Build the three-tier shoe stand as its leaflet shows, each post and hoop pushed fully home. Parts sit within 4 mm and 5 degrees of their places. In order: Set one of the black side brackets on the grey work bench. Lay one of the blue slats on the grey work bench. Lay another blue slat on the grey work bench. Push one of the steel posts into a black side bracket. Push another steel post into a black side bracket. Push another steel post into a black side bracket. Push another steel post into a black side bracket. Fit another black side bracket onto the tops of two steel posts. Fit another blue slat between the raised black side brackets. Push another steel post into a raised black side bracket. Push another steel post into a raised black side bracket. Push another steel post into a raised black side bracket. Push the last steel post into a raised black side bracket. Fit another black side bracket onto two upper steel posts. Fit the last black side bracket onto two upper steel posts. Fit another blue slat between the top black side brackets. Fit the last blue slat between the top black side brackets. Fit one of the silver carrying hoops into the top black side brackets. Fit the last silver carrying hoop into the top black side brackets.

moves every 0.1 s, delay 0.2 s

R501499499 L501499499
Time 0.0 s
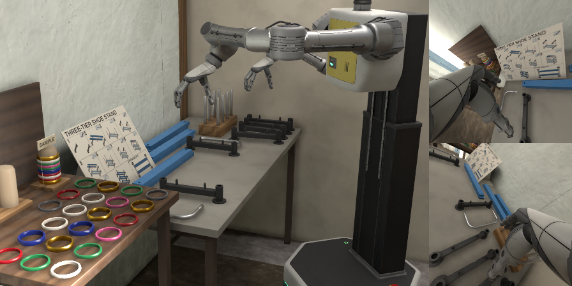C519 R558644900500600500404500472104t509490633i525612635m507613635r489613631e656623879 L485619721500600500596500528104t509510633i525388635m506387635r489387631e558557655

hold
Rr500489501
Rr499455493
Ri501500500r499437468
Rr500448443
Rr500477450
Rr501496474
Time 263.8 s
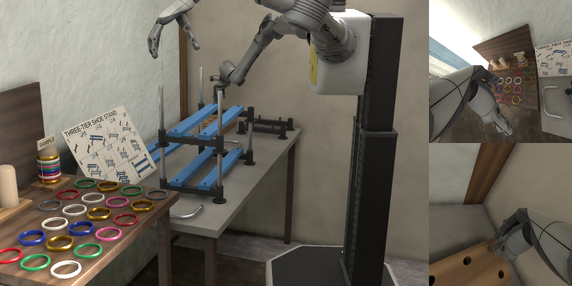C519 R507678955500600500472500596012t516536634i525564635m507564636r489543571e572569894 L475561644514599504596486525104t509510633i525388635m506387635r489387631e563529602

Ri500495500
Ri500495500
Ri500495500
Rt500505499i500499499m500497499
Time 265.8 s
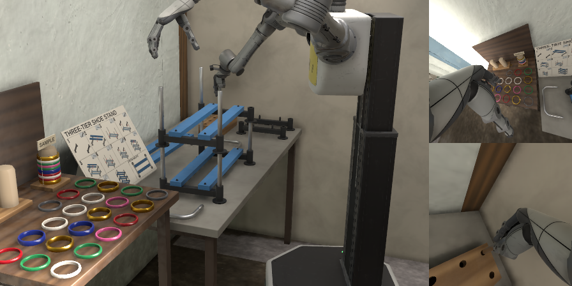C519 R507664955500600500471500596006t516538634i525556635m506563636r489547560e576558895 L475561644514599503596486525104t509510633i525388635m506387635r489387631e563530602

R497473476500487500500t499511496
R494476464500483501500t499512496m500492496
R494483458500481500500t499514496i499496499m500491496
R494491457500481500500t499516495i499495498m500490495
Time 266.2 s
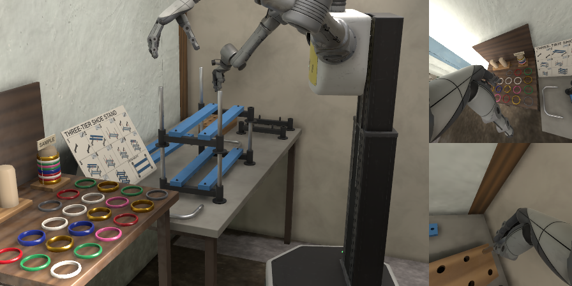C519 R506654944499600501453499588006t516537634i525556634m506562635r489547560e584550897 L475561644514599504596486525104t509510633i525388635m506387635r489387631e563530602

R493496458499481500500t499516495e506492500
R494499461499480500500t499515495
R494501463499480500500t499515495i499496499
R496502464499480500500t499515495
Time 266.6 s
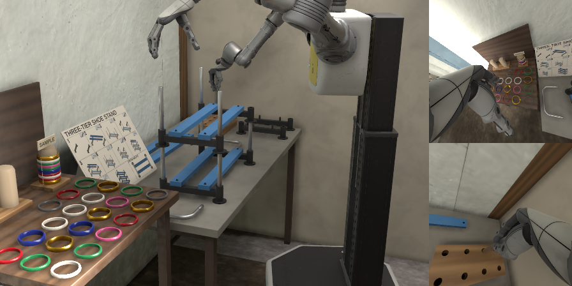C519 R503652929500600501432499574005t516538634i525555634m506562635r489547560e589546897 L475561644514599504596486525104t509510633i525388635m506387635r489387631e563530602

R496503466499480501500t499515495
R496504467499480501500t499515495
R496504467499481500500t499515495
R495503467499480500500t498515495
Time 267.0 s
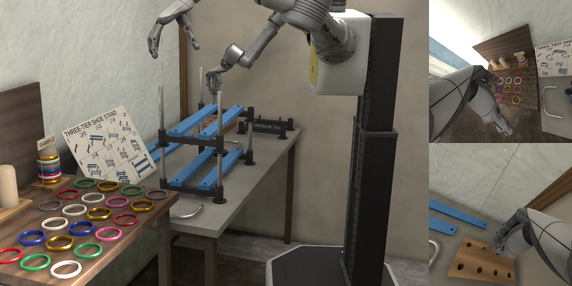C519 R501654914499600501414499551005t516538634i525555635m506562635r489547560e591547898 L475561644514599504596486525104t509510633i525388635m506387635r489387631e563530602

R496503469500480500500t498515495
R498503470500481500500t498515495i499497498
R498501469499480500500t498515495
R499500470499480500500t498515495
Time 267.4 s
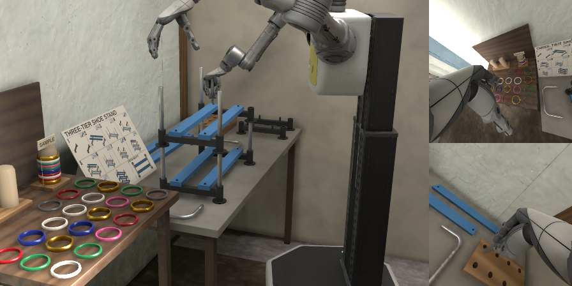C519 R499655901499600501403499525005t516538634i525555635m506562635r489547560e591548898 L475561644514599504596486525104t509510633i525388635m506387635r489387631e563530602

R500499471500481500500t498515495i499497499
R501498471500481500500t498515495
R501497472499481500500t498515495
R502496472499480500500t498515495
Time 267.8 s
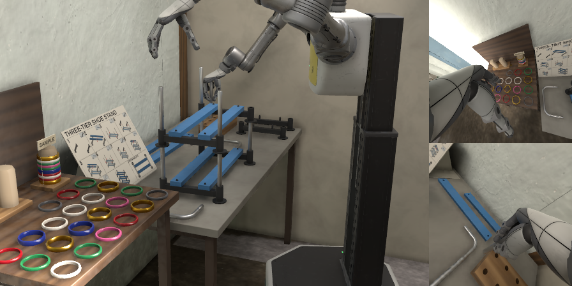C519 R498655889499600501400499496006t516538634i525555634m506563635r489547560e590549898 L475561644514599504596486525104t509510633i525388635m506387635r489387631e563530602

R503495472500481500500t497515495
R504495472500481500500t497515495
R505494473499481500500t497515495
R506493474499480500500t497515495e492497498
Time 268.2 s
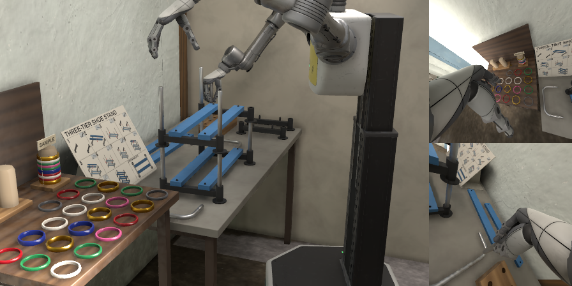C519 R499653875498600501407499464006t516538634i525555635m506563635r489547560e588547897 L475561644514599504596486525104t509510633i525388635m506387635r489387631e563530602

R506492474500480500500t497515495e492497498
R506491476500482500500t497515495e492497498
R504494485500489499500t497515495e495498499
Rt497515495e495500499
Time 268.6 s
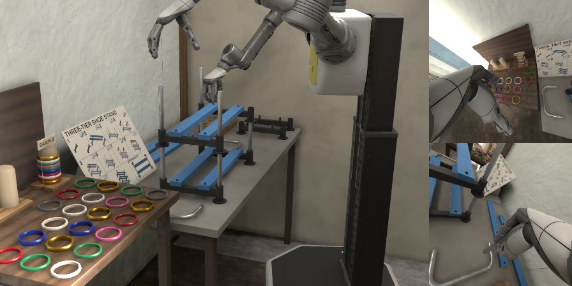C519 R501650865498600501420499440006t516538634i525555634m506563635r489547560e586545897 L475561644514599504596486525104t509510633i525388635m506387635r489387631e563530602

R501499500t497515495
R501499500499500500500t496515495
Rt496510497i500499500m500492496
Rt496510497
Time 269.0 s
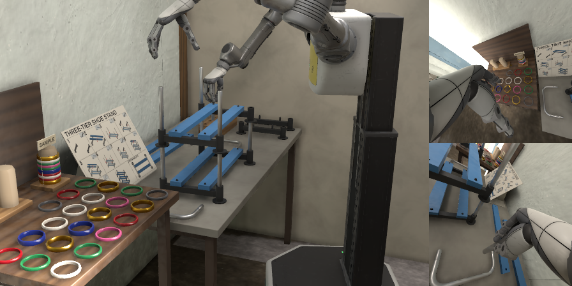C519 R502650864499600501421499439006t516538634i525555634m506563635r489547560e586545896 L475561644514599504596486525104t509510633i525388635m506387635r489387631e563530602

Rt496510497
Rt496511497
R501499500t496511496
Rt496511496
Rt496511496
R501499500t496510497
Rt496510497
Rt496511497
R503497494500496500500t496511497
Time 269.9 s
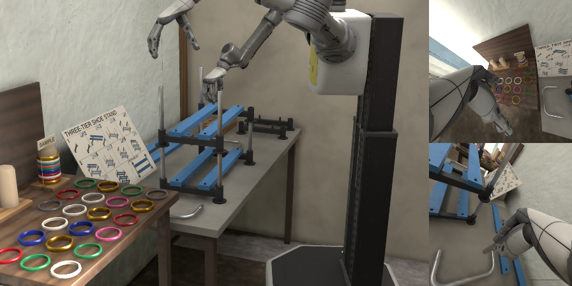C519 R501650864499600500421499439006t516537634i525556635m507563635r489547560e586545897 L475561644514599504596486525104t509510633i525388635m506387635r489387631e563530602

R506493485500488500500t496511497
R508489478501483500500t496511496
R509487475501481500500t496511496m500491496
R510486475500480500500t496513495m500490495
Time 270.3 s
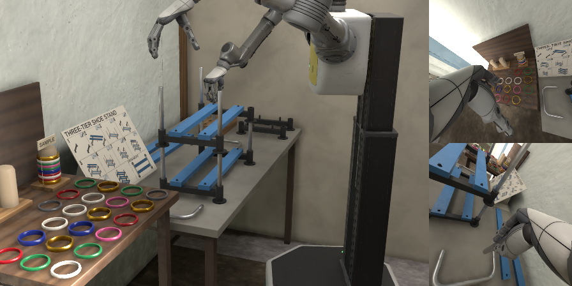C519 R504647858498600501433500426006t516537634i525556635m507563635r489547560e585544896 L475561644514599504596486525104t509510633i525388635m506387635r489387631e563530602

R511486476500480500500t496515495i499498499
R511485477500480500500t496515495m499489495
R512485478500480499500t496515495
R512484478500480499500t496515495
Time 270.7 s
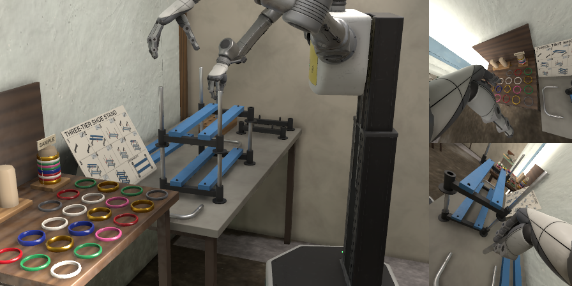C519 R508642849497600501454500411006t516537634i525556635m507563635r489547560e583541895 L475561644514599504596486525104t509510633i525388635m506387635r489387631e563530602

R513483478500481499500t496515495
R514482478500481499500t496515495
R515481478500480499500t496515495
R515480478500480500500t496515495
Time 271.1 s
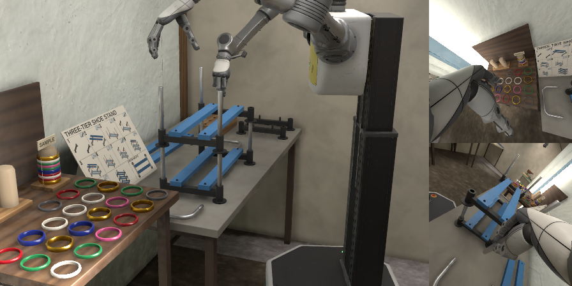C519 R513636840498600501481501402006t516538634i525556635m507563635r489547560e581539894 L475561644514599504596486525104t509510633i525388635m506387635r489387631e563530602

R516480479500480500500t495515495e490492495
R517479479500480499500t495515495i500498499e489489494
R517479478500480499500t495515495e489492495
R518479478501481499500t495515495e488494494
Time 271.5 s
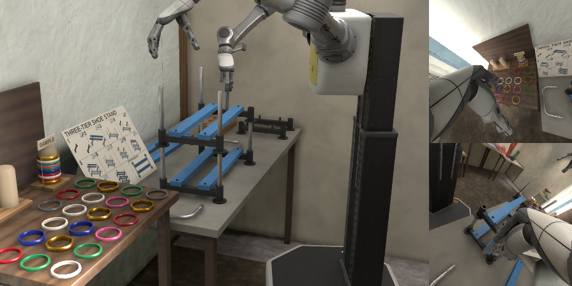C519 R519628831497600501510501401006t516538634i525556635m507563635r489547560e579535893 L475561644514599504596486525104t509510633i525388635m506387635r489387631e563529602

R519479476501481499500t495515495
R520478475500480499500t495515495
R521478474500480499500t495515495
R523479471500481499500t495515495
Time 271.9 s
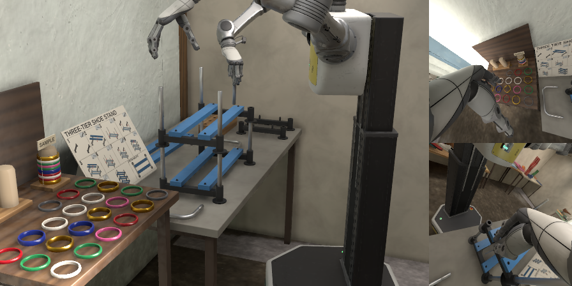C519 R527619821497600501538502407006t516538634i526556634m507563635r489547560e576532891 L475561644514599504596486525104t509510633i525388635m506387635r489387631e563529602

R525480469500481500500t495515495
R525487469500482499500t495515495
R523497471500484499500t495515495
R518506478500488499500t495512496i500499500m499490495
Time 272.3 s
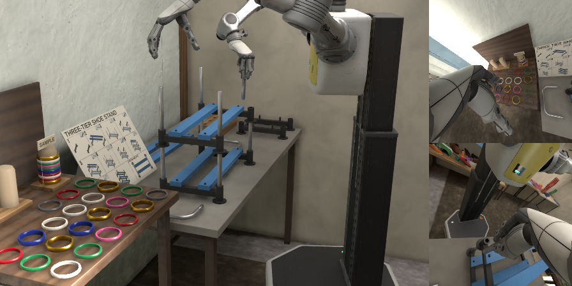C519 R537611809497600501562503421006t516538634i526556634m507563635r489547560e569529887 L475561644514599504596486525104t509510633i525388635m506387635r489387631e563529602

R511512488500492500500t495514495i499499500m499489495e480501490
R505513496500495500500t495515495i499498500
R503507500t495515495i499498499
Rt495512496
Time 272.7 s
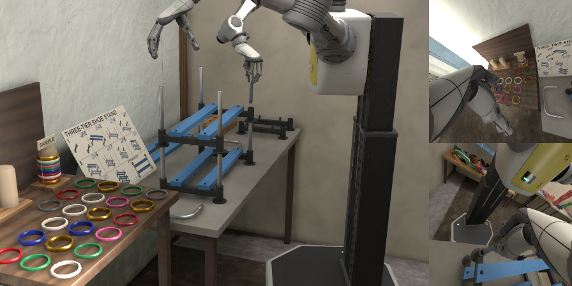C519 R542616803497600501572503431006t516538634i525556635m507563635r489547560e561529883 L475561644514599504596486525104t509510633i525388635m506387635r489387631e563529602

R501499500499500500500t495510497i500499500m500491496
Rt495510497
R501500500t496510497
Rt496511497
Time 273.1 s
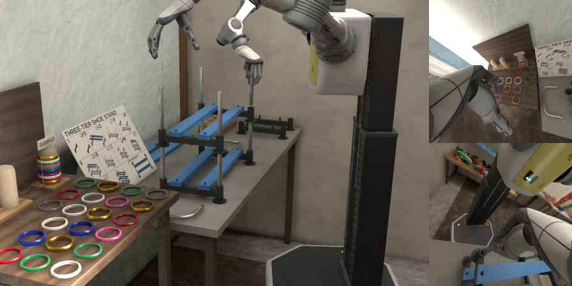C519 R542616802498600501572502431006t516537634i526556635m507563635r489547560e560530883 L475561644514599504596486525104t509510633i525388635m506387635r489387631e563529602

Rt496511497
Rt496511496i500500499
R502499501t496511496
Rt496511496
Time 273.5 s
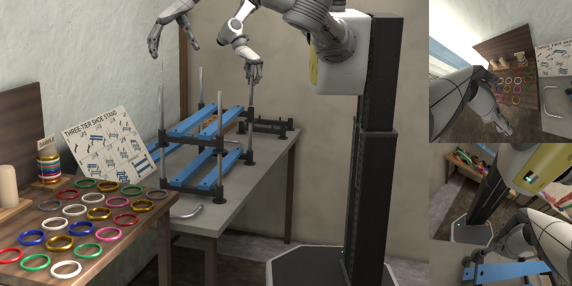C519 R542617802498600501572502431006t516537634i526556635m507563635r489547560e560530883 L475561644514599504596486525104t509510633i525388635m506387635r489387631e563529602

R501499501t496510497
Rt496510497
Rt496510497
R501500500t496511497
R501503500t496511497
R501506501t496511496
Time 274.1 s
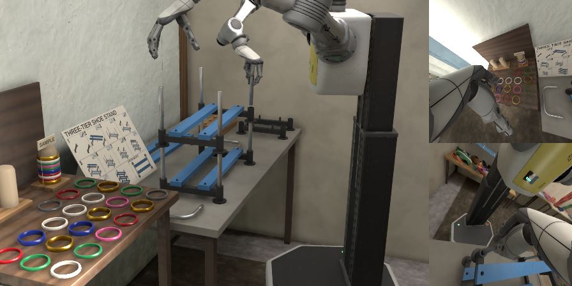C519 R542617803498600501572502431007t516537634i526556635m507563635r489547560e560530883 L475561644514599504596486525104t509510633i525388635m506387635r489387631e563529602

R501506501t496511496
R501505501t496510496
R501504501t496510497
R501503500t496511497
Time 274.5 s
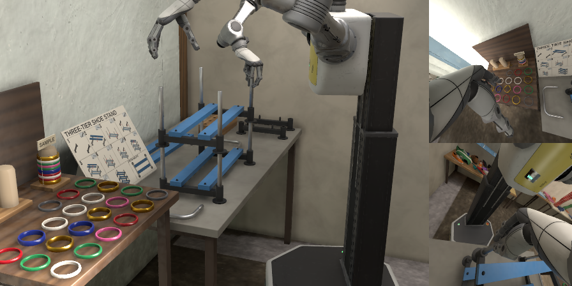C519 R542620803498600501572502431007t516537634i526556635m507563635r489547560e559531883 L475561644514599504596486525104t509510633i525388635m506387635r489387631e563529602

R501502500t496511497
Rt496511496
Rt496511496m499490495
Rt496511496
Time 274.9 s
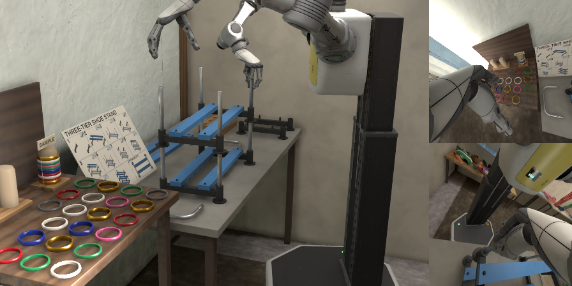C519 R542620803498600501572502431006t516537634i526556635m507563635r489547560e559531883 L475561644514599504596486525104t509510633i525388635m506387635r489387631e563529602

Rt496511497
R501503501t496511497
R501507501t496511497
R501509500t496511497
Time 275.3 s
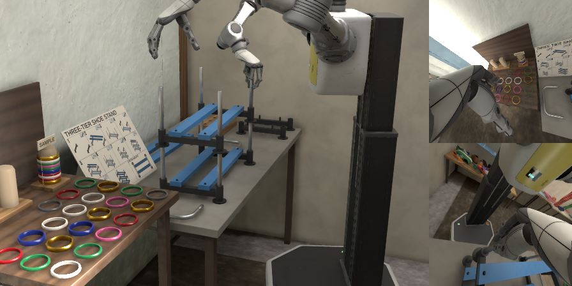C519 R542621803498600501572502431006t516537634i526556635m507563635r489547560e559532883 L475561644514599504596486525104t509510633i525388635m506387635r489387631e563529602

R501509500t496511496
R501509501t496511496
R501508501t496511496
R501504501t496511497
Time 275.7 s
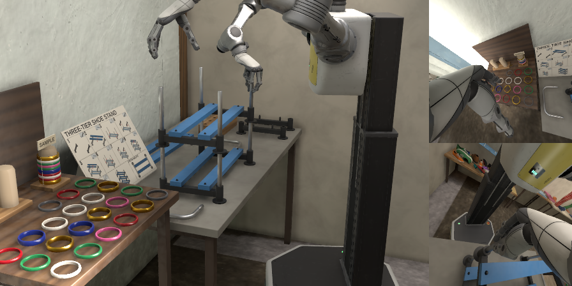C519 R542626803498600501572502431006t516537634i526556635m507563635r489547560e557534883 L475561644514599504596486525104t509510633i525388635m506387635r489387631e563529602

Rt496511497
Rt496513496i499499500
Rt496514495i499498500m499490495
Rt497512496m499492496
R501501500t499504499i500499500m500497499
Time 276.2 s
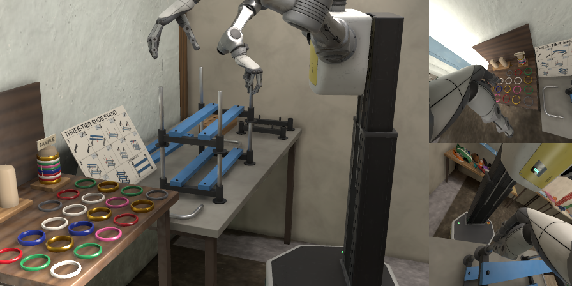C519 R542626803498600501572502431006t516537634i525556635m507562635r489547560e557534883 L475561644514599504596486525104t509510633i525388635m506387635r489387631e563529602

Rt500499500i500500499m501500500
Rt500499500i500501499m500501500
Rt500499500i500502500m500501500
R501500501t500499500i500502500m500501500
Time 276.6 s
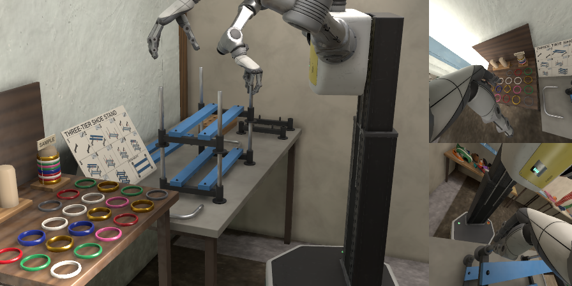C519 R542626803498600501572502431009t516535634i525556634m507564635r489547560e557534883 L475561644514599504596486525104t509510633i525388635m506387635r489387631e563529602

Rt500497500i501504500m500503500
Rt499493500i501510501m500507500r500499503
Rt499492500i500514501m500508500r500499505
Rt499495500r500499506
Rt500499500r500499506
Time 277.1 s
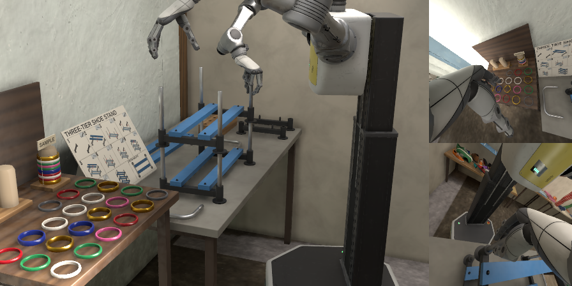C519 R541626803498600501572502431021t515530634i526564635m507569635r489546562e557534883 L475561644514599504596486525104t509510633i525388635m506387635r489387631e563529602

Ri500502500r500499505
Ri500501500r500498504
hold
hold
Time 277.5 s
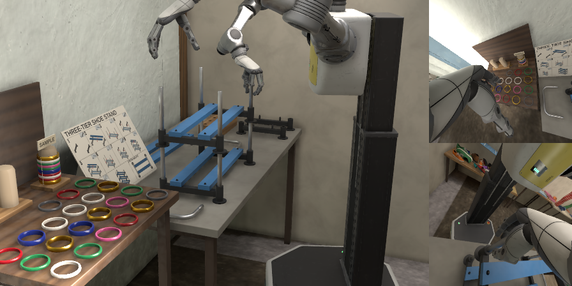C519 R541626803498600501572502431029t515528634i526572635m507573635r489545569e557534883 L475561644514599504596486525104t509510633i525388635m506387635r489387631e563529602

R501488501
R501475501
R501468500
R502467499t500498500i500502500m500502500
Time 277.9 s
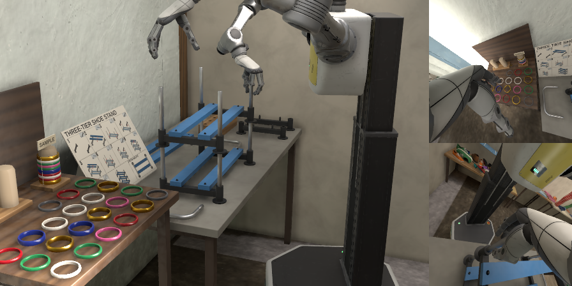C519 R541623803497600501572502431029t515528634i526573635m507573635r489543571e559532883 L475561644514599504596486525104t509510633i525388635m506387635r489387631e563529602

R501467500t499495500i500506500m500505500e510484499
R501467501
R501467502
R503471505500499500500
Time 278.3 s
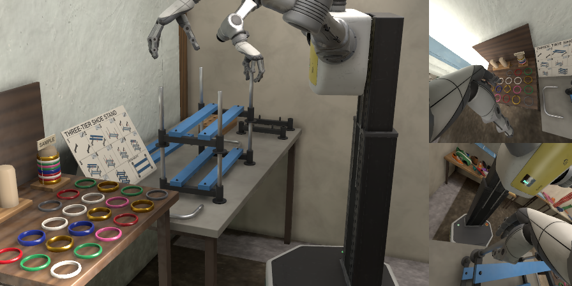C519 R541609803497600500572502431036t514525634i526577635m507576635r489543571e565526884 L475561644514599504596486525104t509510633i525388635m506387635r489387631e563530602

R506489515500495500500
R509508526501492499500
R511521535501488499500
R512527538500485500500
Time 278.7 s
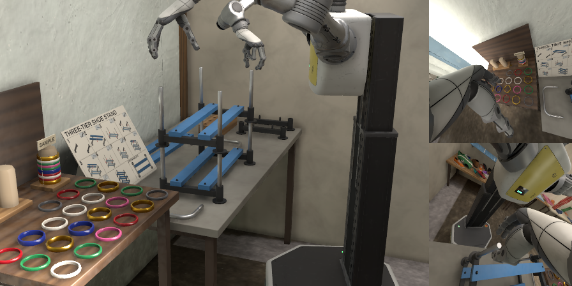C519 R543601807497600500575502434040t514523634i526579635m507578635r489543571e571525887 L475561644514599504596486525104t509510633i525388635m506387635r489387631e563530602

R513530538500483500500
R513529537501482500500e505507504
R511528535502481499500
R510527533502481499500
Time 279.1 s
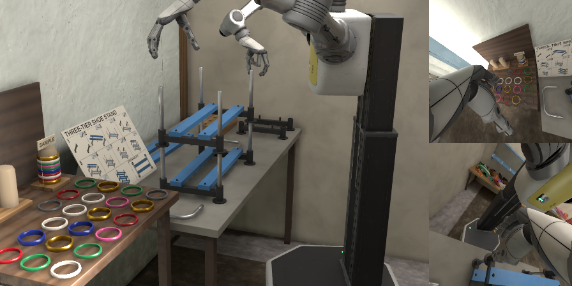C519 R548613823497600499588502453040t514523634i526579635m507578635r489543571e577530890 L475561644514599504596486525104t509510633i525388635m506387635r489387631e563530602

R509526531501481500500
R509524530501482500500
R509524530501482500500
R508523529501481500500
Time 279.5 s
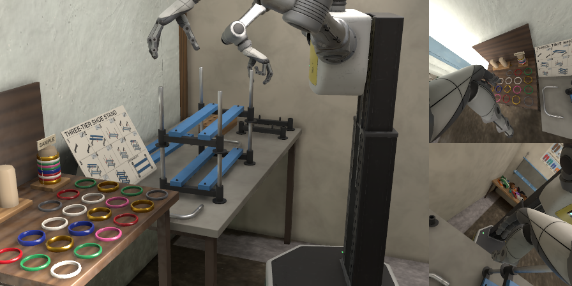C519 R551624837498600499598502478040t514523634i526579635m507578635r489543571e578533892 L475561644514599504596486525104t509510633i525388635m506387635r489387631e563530602

R507523528501481500500
R507523528502481500500
R506523528502481500500e495503500
R506522528501481500500e495503499
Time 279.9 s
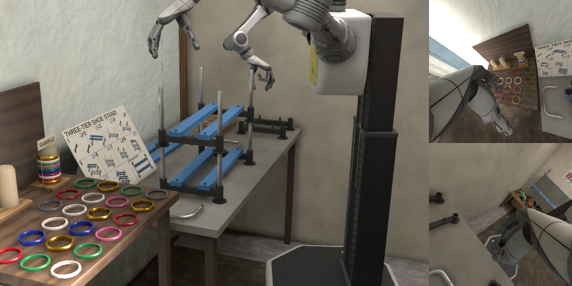C519 R554634849498600499600502505040t514523634i526579635m507578635r489543571e578536893 L475561644514599504596486525104t509510633i525388635m506387635r489387631e563530602

R506522528501481500500
R506523528501481500500
R506523529501481500500e502512503
R506523529501481500500
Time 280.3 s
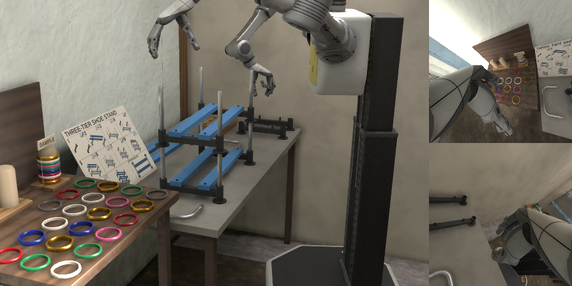C519 R556644861499600499595502533040t514523634i526579635m507578635r489543571e578538893 L475561644514599504596486525104t509510633i525388635m506387635r489387631e563529602

R505523529501481500500
R504524530501481500500
R505525531501481500500
R505525532501481500500e504512503
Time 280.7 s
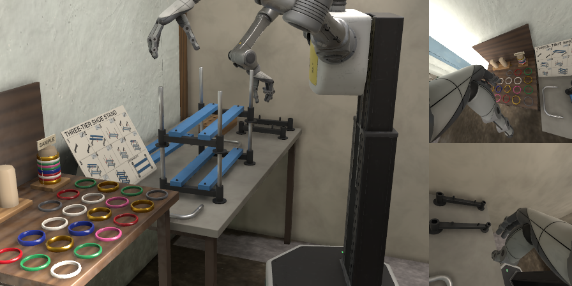C519 R558655875500600499580501560040t514523634i526579635m507578635r489543571e580541894 L475561644514599504596486525104t509510633i525388635m506387635r489387631e563530602

R505527533501481500500e505512504
R505529535501482501500
R505530536500482501500
R505531535500483500500
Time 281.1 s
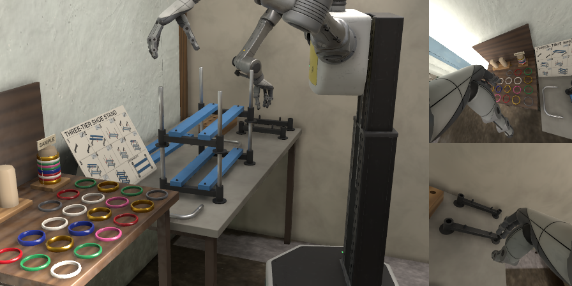C519 R560665887500600499563500577040t514523634i526579635m507578635r489543571e582546896 L475561644514599504596486525104t509510633i525388635m506387635r489387631e563529602

R505529531501486500500
R505525525501489501500e498517501
R504520518501492501500e499515501
R503515511500494501500
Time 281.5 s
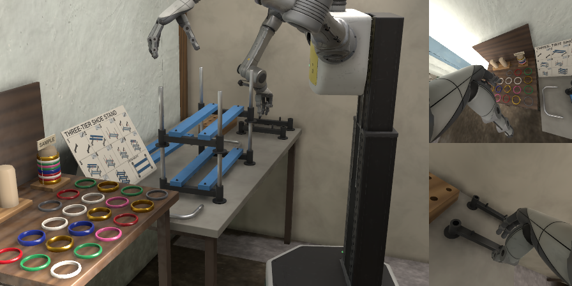C519 R561678901501600499545500589040t514523634i526579635m507578635r489543571e581552896 L475561644514599504596486525104t509510633i525388635m506387635r489387631e563530602

R501508505
R501503502501499500500
hold
hold
